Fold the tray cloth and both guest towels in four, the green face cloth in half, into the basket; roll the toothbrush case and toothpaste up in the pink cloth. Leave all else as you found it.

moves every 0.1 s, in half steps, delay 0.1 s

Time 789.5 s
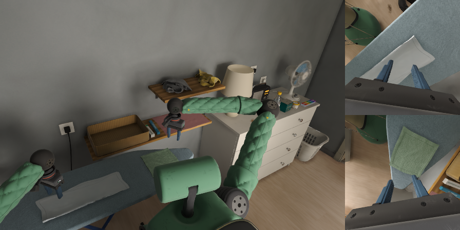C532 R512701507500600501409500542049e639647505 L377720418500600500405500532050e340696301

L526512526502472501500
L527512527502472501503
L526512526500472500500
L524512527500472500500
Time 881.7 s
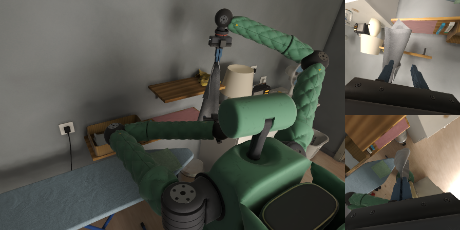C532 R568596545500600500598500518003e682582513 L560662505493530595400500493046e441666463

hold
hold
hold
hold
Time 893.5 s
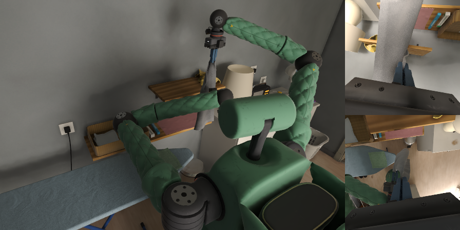C532 R561597546500600500579500561003e677583517 L555645536471542586405497470003e451654470

R484502495500468500500e481512518 L495494478492496494500e492484497
R484498495500468500500e479510517 L495494481491498495500e492482497
R484498495502466501500e479510517 L495494481491498495500e491482495
R483500496500468500500e479510517 L495492481491498495500e492484497
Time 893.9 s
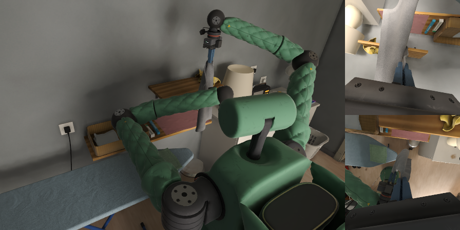C532 R557598545500600500559500581002e674584520 L554644532472550582405499468003e450648469

R483500496500468500500 L495492481491496495500e491482495
R483500496500468500500 L493492479489496494500e494482495
R481500495500468500500 L493492477491496493500e492484494
R479500494500468500500 L492492478491498495500e491484493
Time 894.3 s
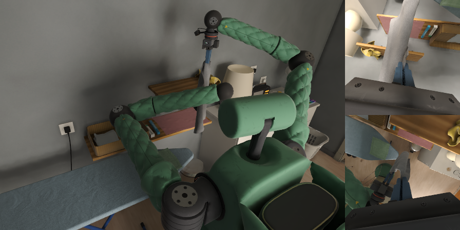C532 R554599546500600500541500591002e671585521 L552643529472556578406500466003e449644469

R475502493502468501500 L489492478491498495500e483482489
R473504492502468501500 L487494477490496497500e483480489
R471504492500468500500 L486492476490496497500e486478489
R471506492500468500500 L486492476490496497500e483486489
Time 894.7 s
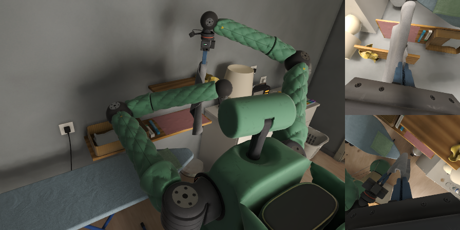C532 R549600545500600500518500598002e667586523 L550642525472562573407500464003e446638467

R471506492500468500500 L486492476488498496500e484484488
R471506492500468500500 L486492476488498496500e481480485
R471506492500468500500 L486490476490496497500e483480486
R471504492502468501500 L484490475490496497500e481482485
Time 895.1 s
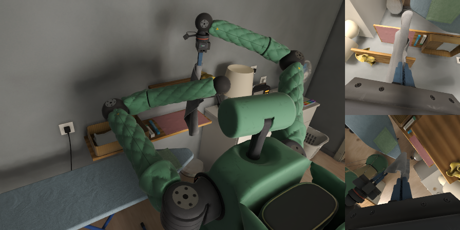C532 R542603544500600500491500600002e660586526 L547641520472569566408500462003e442631463

R471504492502468501500 L486490476490496497500e486482486
R469506491500468500500 L486492476490496497500e484482485
R469506491500468500500 L486492476488496496500e481478482
R471506492500468500500 L485490478488498496500e481482482
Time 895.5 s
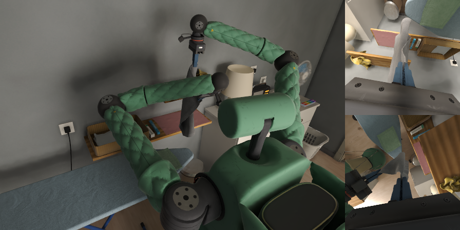C532 R536604543500600500470500596002e656587528 L544640516472574561408499460003e440626461

R471506492500468500500 L486490476490498497500e482484483
R471506492500468500500 L484492475490496497500e484482482
R471504492500468500500 L484492475490496497500e482480481
R471506492500468500500 L486492476488496496500e482482481
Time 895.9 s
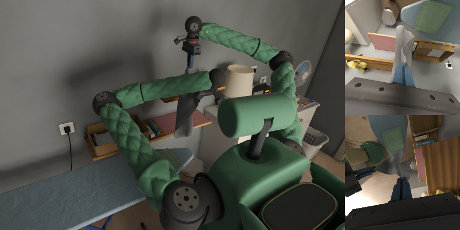C532 R529606542500600500446500584002e649589531 L540638511473580553409497458003e436619455

R469504491502468501500 L486490476488496496500e482482481
R469506491500468500500 L484492475490496497500e479484478
R469508491500468500500e465498505 L483490476490498497500e480484477
R466508488500468500500e468486498 L482490475490498497500e479482475
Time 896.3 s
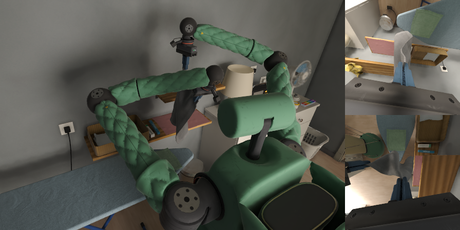C532 R523608542500600499430500571002e644590532 L538637507474585547410496456003e433614452

R464506487502468501500e463492501 L477488474491496495500e475474467
R463510486502468501500e458508510 L476488473494496495500e471464456
R461512484500468500500e455516515 L472488475494498495500e470460451
R461512484500468500500e452516515 L472488478494498495500e470460451
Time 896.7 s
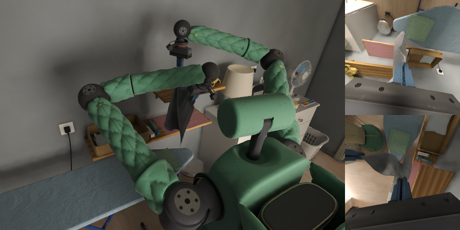C532 R516611539499600500415499552002e639587532 L533636502476588541411497455003e428606444

R461514484500468500500e453516514 L470488476492498494500e473462448
R460514483500468500500 L472488475492498494500e474464446
R458512482500468500500 L470488474494496495500e474470449
R460510483502468501500 L470488474494496495500e474490462
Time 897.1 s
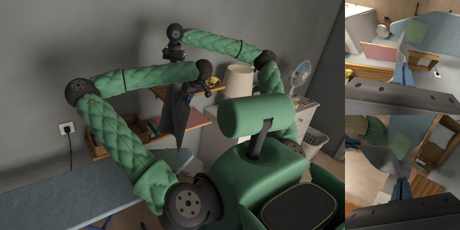C532 R506615537500600500404500528002e629590534 L525633497479591535411498454003e422594429

R460512483502468501500 L472488475492498497500e472506470
R461514484500468500500 L470488476492498497500
R460514483500468500500 L470488476494498495500
R460512483500468500500 L469488475494498495500
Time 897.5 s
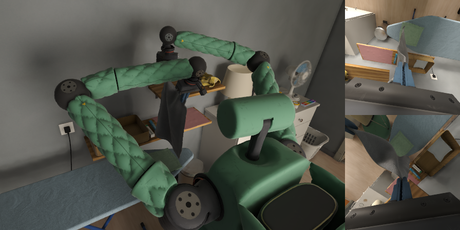C532 R498618534500600500400500507002e623591535 L520632493481593531412498453003e418593424

R458514482500468500500 L470488474494496495500
R460512483500466500500 L472488475494496495500
R461512482500468500500 L472488475494498495500
R462512483502468501500e452514503 L473488476494498495500
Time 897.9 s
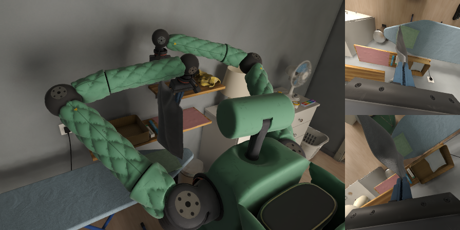C532 R489621531500600500402500482002e614594536 L513630488485595526413499451003e413595418

R463512486502468501500 L473488476492498497500
R466512485500470500500 L475488477492498497500
R469512488500474500500 L478490480494496495500
R473508489500476500500 L480492484495496496500
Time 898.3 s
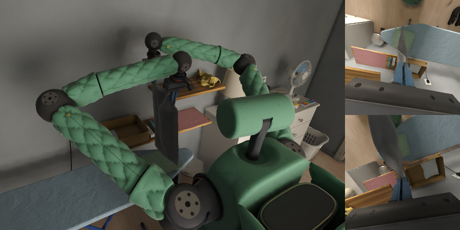C532 R481625528500600500408500461002e605596536 L507628484488597521413500450003e408598412

R479504491500482500500 L487492487497498498500
R488502493502488501500 L493492489498500499500
R497500495 L498494493498500499500
hold
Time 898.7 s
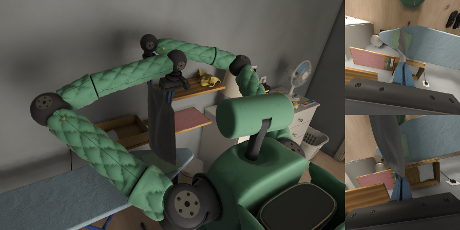C532 R476626527500600500413500450002e600598536 L503627481489598519414500449003e405599408

hold
R504498501498498499500
hold
hold
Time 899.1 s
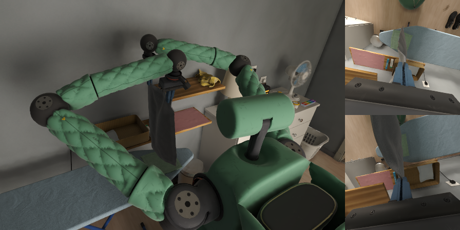C532 R477626527500600500414500449002e600598536 L503627481490598518414500449003e405599408

R502496497
hold
R507496498 L507496498
L508496499
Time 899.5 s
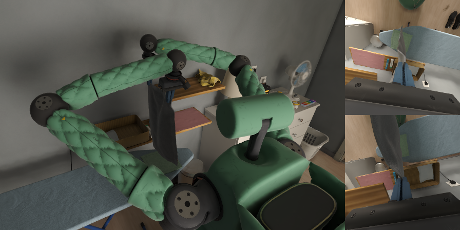C532 R476626527500600500414500449002e600598536 L503627481490598518414500449003e405599408

R506496499
hold
hold
hold
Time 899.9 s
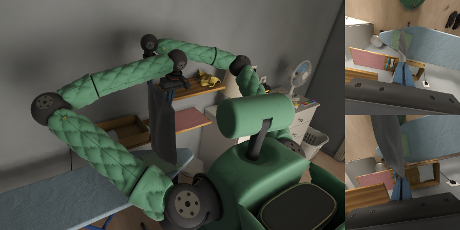C532 R477626527500600500414500449002e600598536 L504627481490598518414500449003e405599408

B500502500
B500510500
B500522499
B500534499
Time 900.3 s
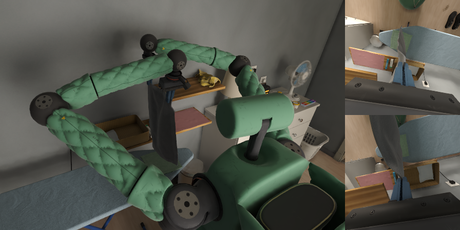C532 R476626526500600500414500449002e598598536 L503627481489598518414500449003e404599407

B500543500
B500547500
B500548500
B500546500
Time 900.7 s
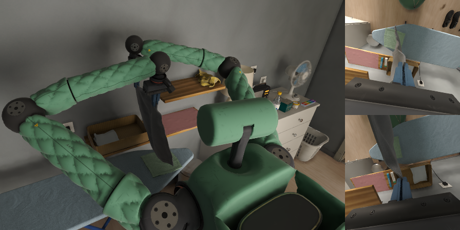C532 R458626516501600500414501449002e583598527 L485627470490598518414501449003e389600398

B500540500
B500529501
B500518501
hold
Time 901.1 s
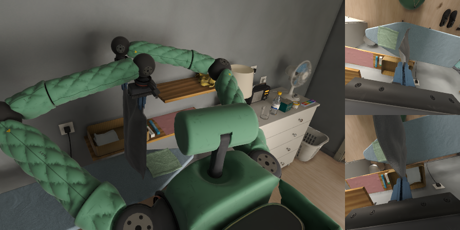C532 R445626508500600500414500450002e570598518 L472627462490598518414500449003e374599391

hold
hold
hold
hold
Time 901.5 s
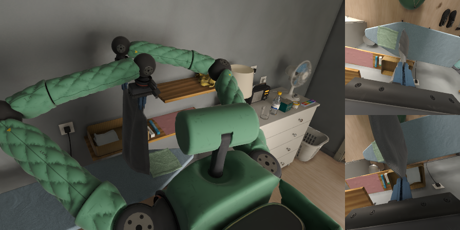C532 R446626509500600500414500449002e569598518 L473627463489598518414500449003e374599390

hold
hold
hold
hold
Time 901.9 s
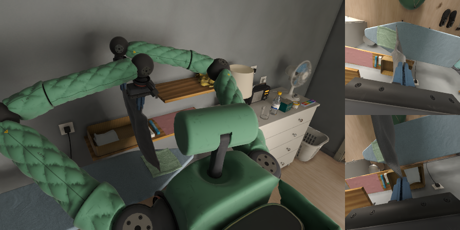C532 R444626508500600500414500449002e568598518 L471627462490598518414500449003e373599389

hold
L504498498
hold
hold
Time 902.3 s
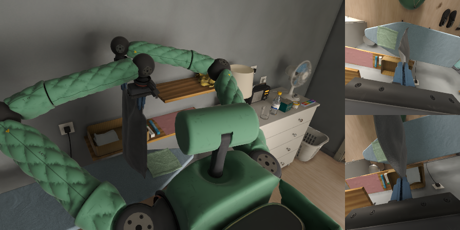C532 R445626508500600500414500449002e568598518 L472627463489598518414500449003e373599390

hold
hold
hold
hold
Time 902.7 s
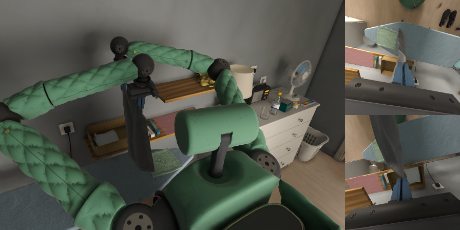C532 R445626508500600500414500449002e568598518 L472627462490598518414500449003e373599390

hold
hold
hold
hold
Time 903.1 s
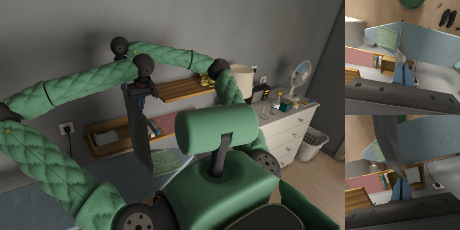C532 R445626508500600500414500449002e568598518 L472627463490598518414500449003e373599390

hold
hold
hold
hold
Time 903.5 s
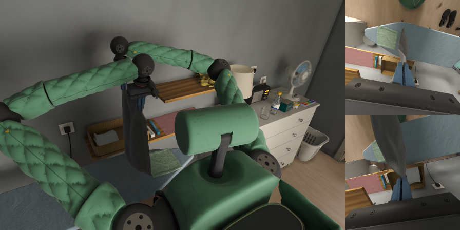C532 R445626508500600500414500449002e568598518 L472627463490598518414500449003e373599390

hold
hold
hold
hold
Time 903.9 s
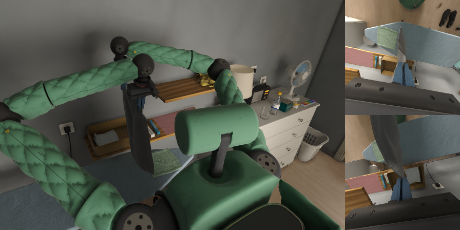C532 R445626508500600500414500449002e568598518 L472627463490598518414500449003e373599390

hold
hold
hold
hold
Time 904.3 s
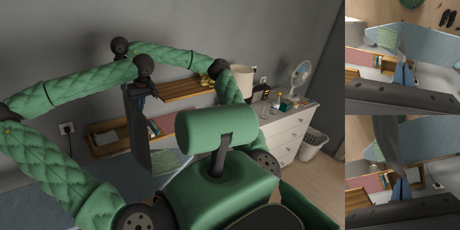C532 R445626508500600500414500449002e568598518 L472627463490598518414500449003e373599390

hold
hold
hold
hold
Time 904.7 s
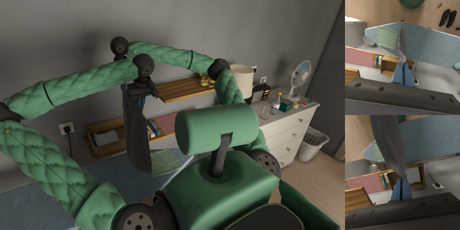C532 R445626508500600500414500449002e568598518 L472627463490598518414500449003e373599390

hold
hold
hold
hold
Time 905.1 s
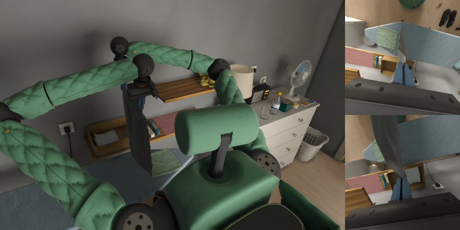C532 R445626508500600500414500449002e568598518 L472627463490598518414500449003e373599390

hold
hold
hold
hold
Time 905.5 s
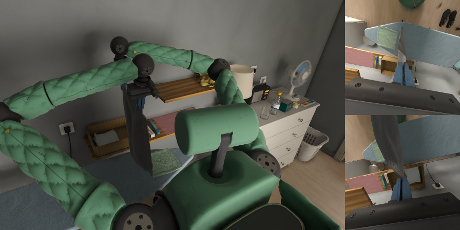C532 R445626508500600500414500449002e568598518 L472627463490598518414500449003e373599390

hold
hold
hold
hold
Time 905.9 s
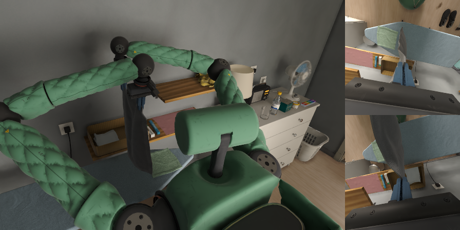C532 R445626508500600500414500449002e568598518 L472627463490598518414500449003e373599390

hold
hold
hold
hold
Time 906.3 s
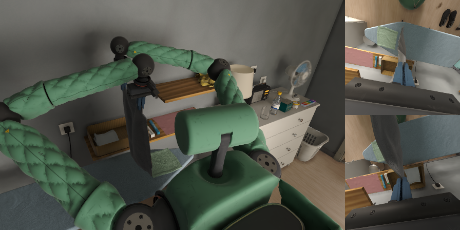C532 R445626508500600500414500449002e568598518 L472627463490598518414500449003e373599390

hold
hold
hold
hold
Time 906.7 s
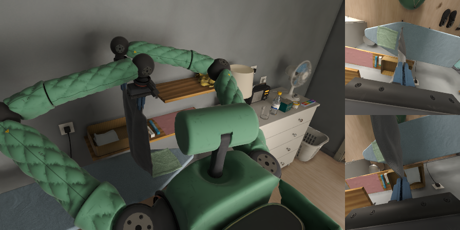C532 R445626508500600500414500449002e568598518 L472627463490598518414500449003e373599390

hold
hold
hold
hold
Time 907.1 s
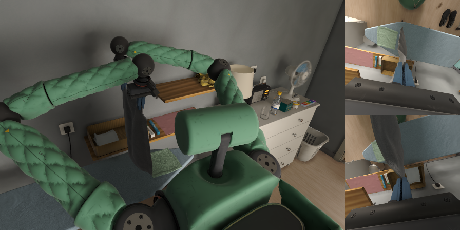C532 R445626508500600500414500449002e568598518 L472627463490598518414500449003e373599390

R502498497
R501500498 L502498497498500499500
R498502499 L501500493497500498500
R497502500 L499502492494500498500
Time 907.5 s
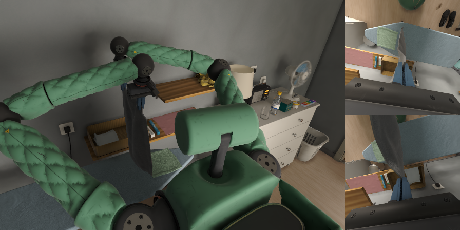C532 R445627508500600500414500449002e568598518 L472627462490598517414500449003e373599390

R496504499 L499504492492500497500
R496506499 L501504493492500497500
R496506499 L502504491492500497500
R496502499 L502502491492498497500
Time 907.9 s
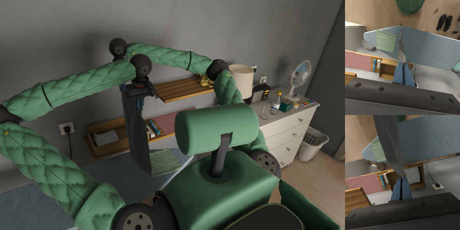C532 R443628508500600500414500449002e567599518 L471628461493599512413500450003e372601389

R498500499 L501500493
L501500496498500499500
R502498497
hold
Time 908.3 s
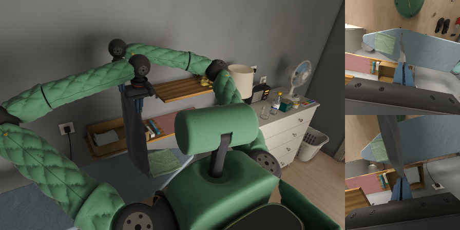C532 R442629509500600500414500449002e566600518 L471629460494599509414500450003e371602389

hold
hold
hold
hold
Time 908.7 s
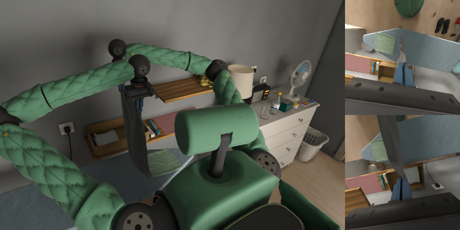C532 R442629509500600500414500449002e566600518 L471629460494599509414500450003e371602389

R501498498
L501496498
hold
hold
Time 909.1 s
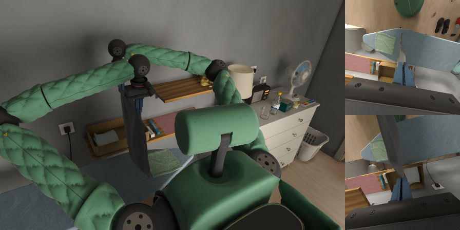C532 R442629509500600500414500449002e565600518 L470629460494599509414500450003e371602389

L504498498
hold
hold
hold
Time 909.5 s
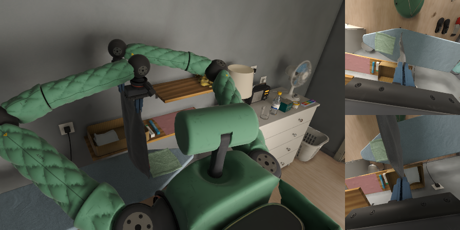C532 R442629509500600500414500449002e565600518 L470629460494599509414500450003e371602389

hold
hold
hold
hold
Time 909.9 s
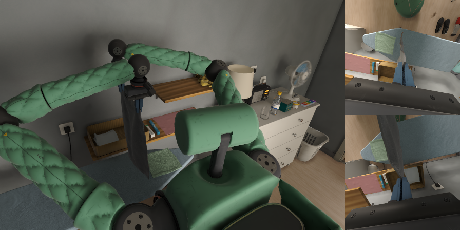C532 R442629509500600500414500449002e565600518 L470629460494599509414500450003e371602389

hold
hold
hold
hold
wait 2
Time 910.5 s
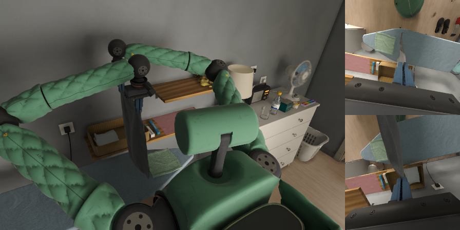C532 R442629509500600500414500449002e565600518 L470629460494599509414500450003e371602389

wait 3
R501502498 L502502497
R498508499 L500510497
R494518498 L495520496
R491526495 L494528495
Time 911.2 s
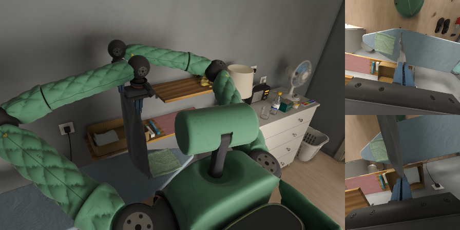C532 R441630509500600500414500449002e565600518 L470630460494599509414500450003e371603388

R488534496 L491536493
R485538496500500503500 L488542493498500499500
R485538496 L488542493
R485536496 L486542492
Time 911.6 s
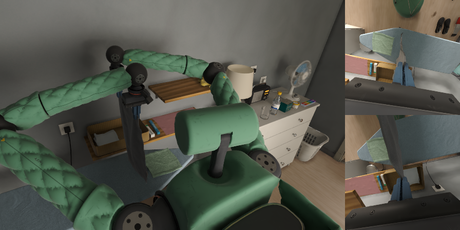C532 R438639508499600500414499450002e562605519 L467640458495599509413500450003e367610386

R483536492500500500500e472520500 L483540489500498500500
R479534488 L481536485
R474528484 L477530484
R471526479 L474528482e479530468
